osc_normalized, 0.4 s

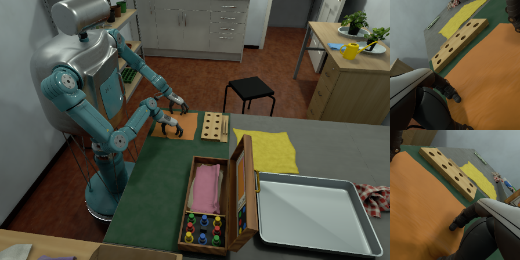R 406 34 15, 2 0 -100, 100 0 2, 60, tips 15 7 124, 21 72 126, 4 93 125. L 405 229 15, 1 0 -100, -100 0 -1, 54, tips 15 -9 125, 21 -66 124, 4 -89 125. Base. Camera 665 -957 927, -10 75 -66, 99 13 0

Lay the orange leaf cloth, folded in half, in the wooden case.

[0.000, 0.000, 0.000, 0.000, 0.000, 0.000, 0.30, 0.005, 0.114, -0.004, -0.001, -0.043, -0.017, -0.001, -0.041, 0.000, 0.000, -0.001, 0.008, 0.000, 0.000, 0.000, 0.50, 0.000, -0.047, -0.013, 0.000, 0.047, -0.007, 0.000, 0.051, -0.007, 0.000, 0.000, 0.000]
